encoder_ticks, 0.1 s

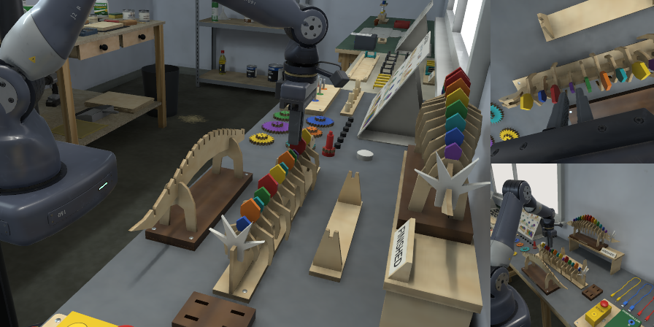R joints -31 46 68 0 66 31, 516 279 146, 0 0 -100, 0 -100 0, 15. Torso joints 505. Base. Camera 721 -600 491, -30 86 -42, 94 35 4
1691,2571,2826,2048,2798,2404,15,505,0,0,2048

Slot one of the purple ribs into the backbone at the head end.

1691,2574,2827,2048,2794,2403,15,505,0,0,2048
